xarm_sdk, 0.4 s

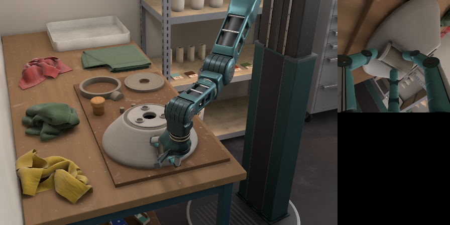R 504 136 889, -12 -76 -64, 1 -65 76, 52, tips 0 -44 152, 25 14 155, -25 15 155. Base. Camera 1088 1117 1673, -45 -74 -50, -86 52 0
arm.set_servo_cartesian([504.1, 136.1, 888.7, 130.1, 5.0, -5.1])
arm.set_gripper_position(297)
arm.move_thumb(0.0, -44.2, 152.2)
arm.move_index(25.1, 14.5, 155.4)
arm.move_middle(-25.2, 14.6, 155.2)
base.move(0.0, 0.0, 0.0)

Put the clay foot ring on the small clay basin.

arm.set_gripper_position(457)
arm.move_thumb(0.0, -52.6, 152.3)
arm.move_index(39.4, 22.7, 152.8)
arm.move_middle(-39.7, 23.3, 152.3)
base.move(-0.2, 0.0, 0.0)
